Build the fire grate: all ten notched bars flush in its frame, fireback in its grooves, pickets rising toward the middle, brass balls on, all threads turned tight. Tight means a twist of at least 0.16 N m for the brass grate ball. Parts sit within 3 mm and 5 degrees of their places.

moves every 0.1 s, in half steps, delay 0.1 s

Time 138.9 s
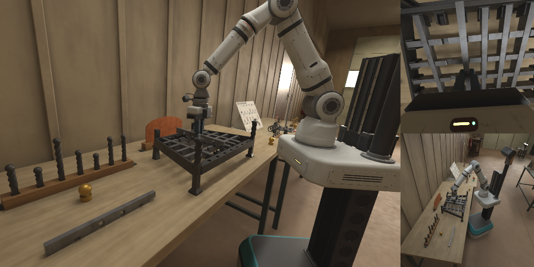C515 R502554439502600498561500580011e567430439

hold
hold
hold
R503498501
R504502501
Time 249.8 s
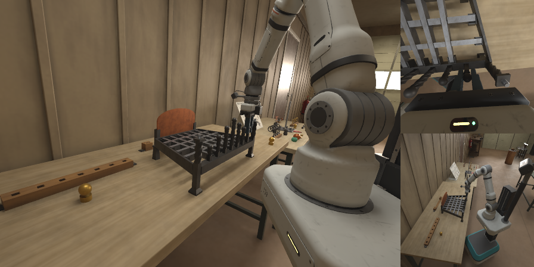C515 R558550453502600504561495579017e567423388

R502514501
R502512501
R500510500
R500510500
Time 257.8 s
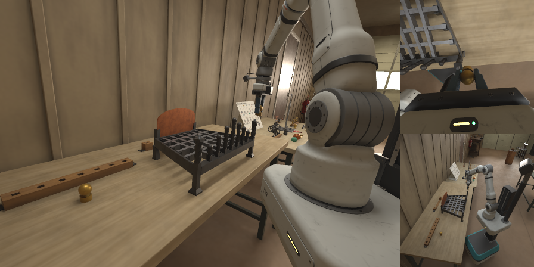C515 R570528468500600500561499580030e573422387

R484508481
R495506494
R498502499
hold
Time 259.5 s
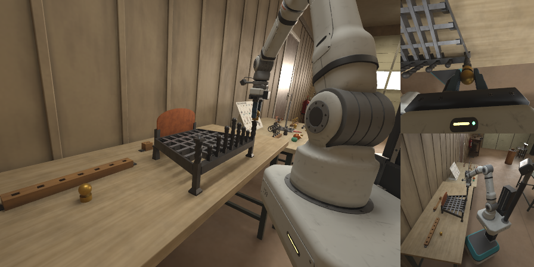C515 R568534466499600500561500579030e572423388

hold
R500506500501524498500
R500506500501550498500
R500506500500580500500
R500506500501604498500
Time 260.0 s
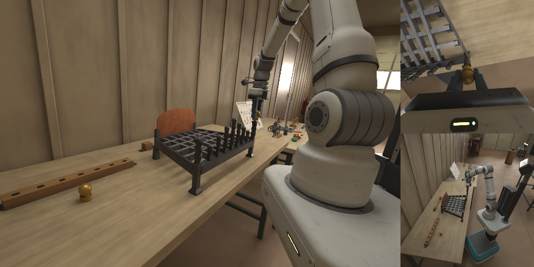C515 R568534466499600500578500563030e572423388

R500506500501616498500
R500506500500618500500
R500506500500616500500
R500506500498616499500
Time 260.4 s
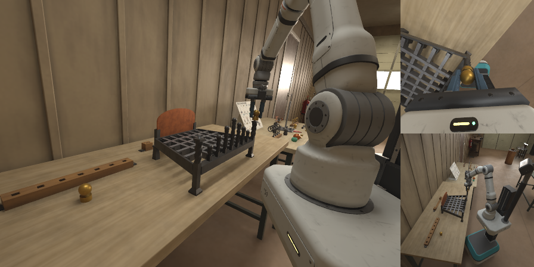C515 R568534466499600501599501486030e572423388

R500506500498618499500
R500506500500618500500
R500506500500618500500
R500506500498618499500
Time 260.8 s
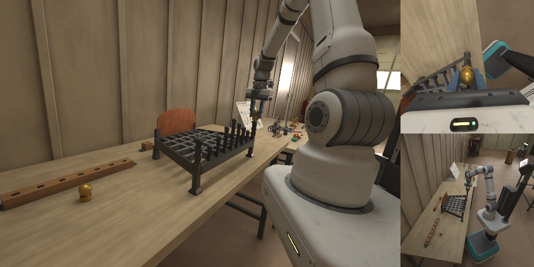C515 R568534466499600501555501417030e572423388

R500506500498616499500
R499506502500616500500
R499506502500618500500
R499506502500618500500
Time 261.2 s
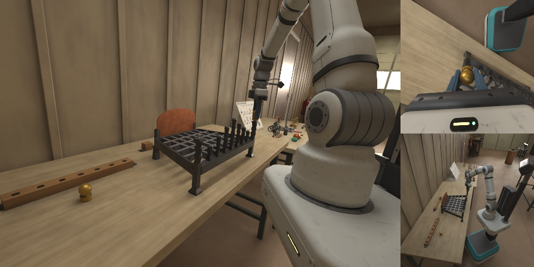C515 R568534466500600501475501403030e572423388

R499506502500618500500
R499506502500614500500
R499506502500594500500
R499506502500568500500
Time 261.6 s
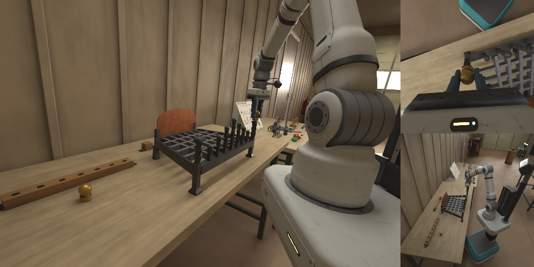C515 R568534465500600501412500452030e572423388

R499506502500538500500
hold
hold
hold
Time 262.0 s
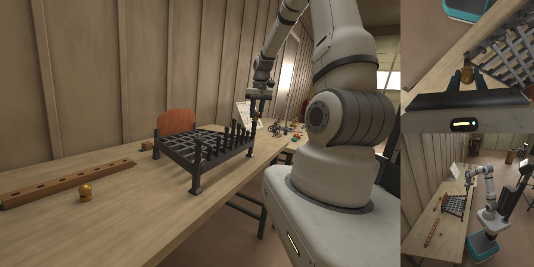C515 R568534465500600501403500474030e572423388

R499500502
hold
hold
hold
R500498500
hold
hold
hold
R500500500500500500510
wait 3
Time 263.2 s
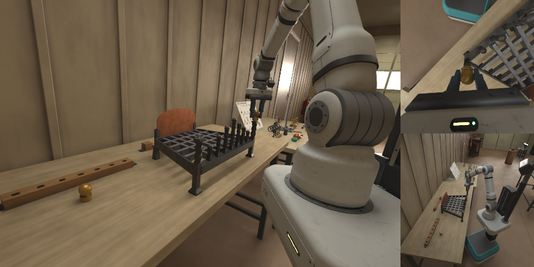C515 R568534465500600501403500474037e572423388

R500500500500494500500
R500504500500474500500
R499506502500446500500
R499504502500414500500
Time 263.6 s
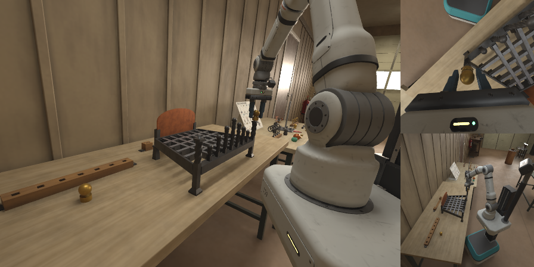C515 R568534465500600501408500462040e572423388

R500502500500390500500
R500500500500380500500
R500500500500376500500
R500500500498376499500
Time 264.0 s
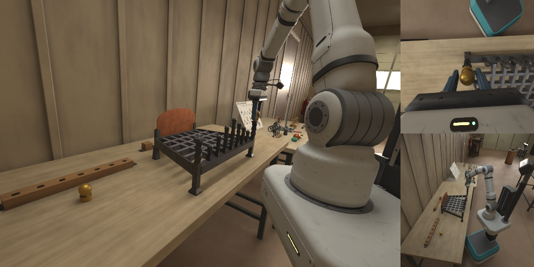C515 R568535466500600501462501407040e572423388

R500500500498378499500
R500500500499378502500
R500500500499376502500
R500500500500376500500
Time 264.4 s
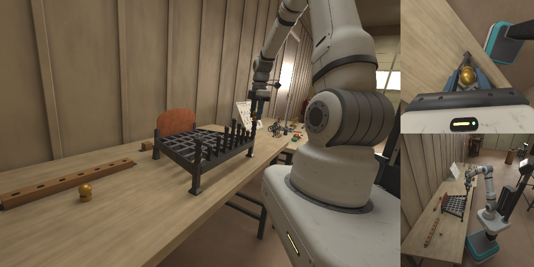C515 R568535466499600501549501413040e572423389

R498500499500378500500
R498500499500378500500
R500500500500378500500
R500500500500376500500
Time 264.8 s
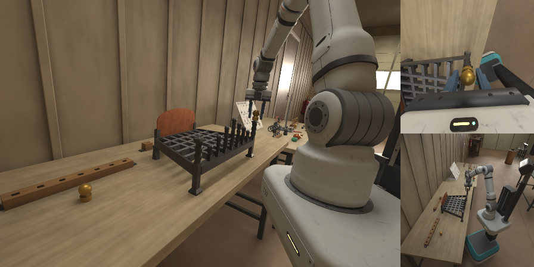C515 R568535466500600501599501484040e572423389

R500500500500376500500
R500498500500378500500
R500498500500378500500
R500500500500378500500
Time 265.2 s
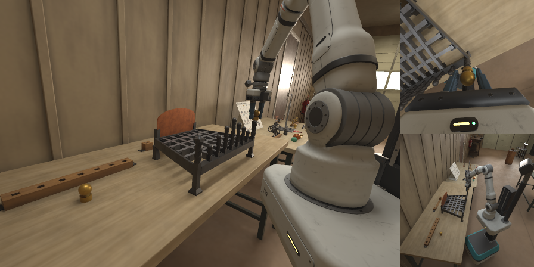C515 R568535466499600501574500567040e572423389

R500500500500378500500
R500500500500376500500
R500500500500376500500
R500500500500378500500
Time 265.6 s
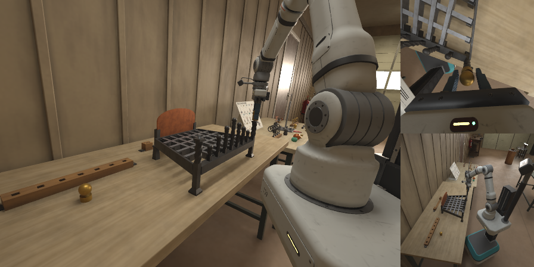C515 R568535466499600500494500600040e572423389

R500500500500378500500
R500500500500376500500
R500500500500382500500
R500500500500404500500
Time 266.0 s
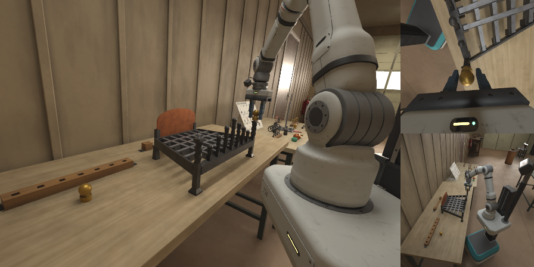C515 R568535466500600500419500558040e572423389

R500500500500432500460
R500500500500464500500
hold
hold
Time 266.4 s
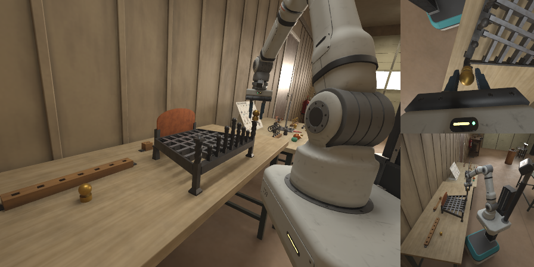C515 R568535466500600500402500520031e572423389

hold
hold
R500500500500506500500
R500500500502528501500
R500500500500556500500
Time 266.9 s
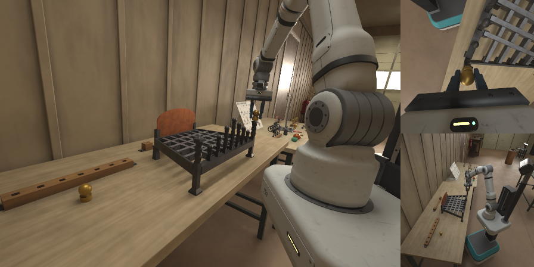C515 R568535466500600500403500523031e572423389

R500500500500588500500
R500500500500610500500
R500500500500620500500
R499500502500622500500
